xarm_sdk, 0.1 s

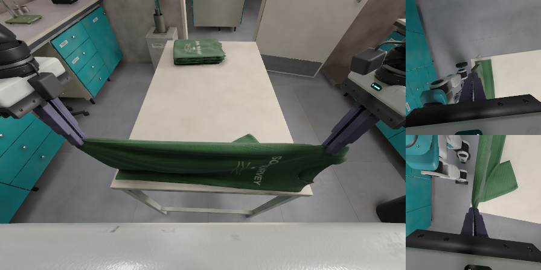R 319 -304 1046, -15 0 -99, 99 -4 -15, 4. L 342 306 1046, -14 1 -99, 99 -4 -14, 4. Base. Head 0 55. Camera 142 0 1345, 57 0 -82, 0 -100 0
right.set_servo_cartesian([318.8, -304.3, 1045.9, -171.6, 0.1, 87.9])
right.set_gripper_position(29)
left.set_servo_cartesian([341.8, 306.3, 1046.2, -171.8, -0.5, 87.7])
left.set_gripper_position(28)
base.move(0.0, 0.0, 0.0)
head.move(-0.1, 54.9)

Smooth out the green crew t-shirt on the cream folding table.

right.set_servo_cartesian([318.7, -304.4, 1046.0, -171.4, 0.2, 87.9])
right.set_gripper_position(0)
left.set_servo_cartesian([341.8, 306.7, 1045.9, -171.7, -0.5, 87.7])
left.set_gripper_position(40)
base.move(0.1, 0.0, 0.0)
